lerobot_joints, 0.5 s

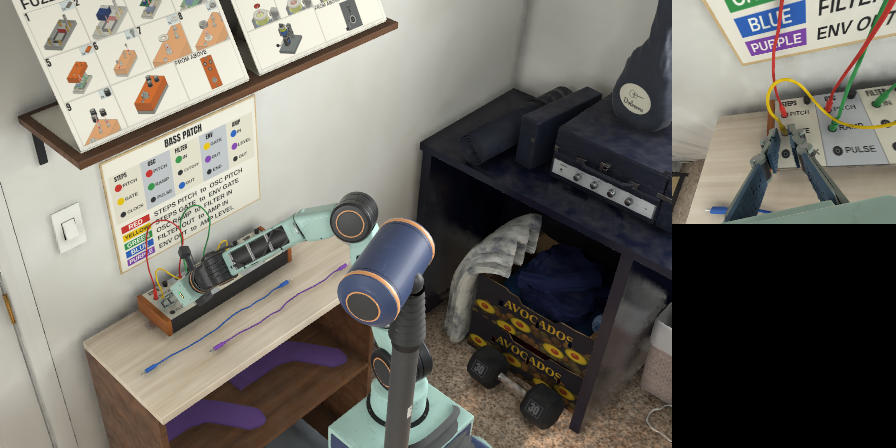R joints 11 24 44 109 -74 26 77, 620 228 78, 67 13 -73, 18 -98 -2, 17. Torso joints 224. Base. Camera -744 1004 1532, 55 -56 -62, -70 -71 1
{"j1.pos": 10.7, "j2.pos": 23.9, "j3.pos": 44.1, "j4.pos": 109.2, "j5.pos": -74.5, "j6.pos": 26.1, "j7.pos": 76.7, "grip.pos": 12, "t1.pos": 223.6, "forward.pos": 0.0, "left.pos": 0.0, "turn_left.pos": 0.0}

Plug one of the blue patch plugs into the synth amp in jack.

{"j1.pos": 21.1, "j2.pos": 14.2, "j3.pos": 54.9, "j4.pos": 113.0, "j5.pos": -58.4, "j6.pos": 28.8, "j7.pos": 60.6, "grip.pos": 12, "t1.pos": 223.5, "forward.pos": 0.0, "left.pos": -0.2, "turn_left.pos": 0.0}
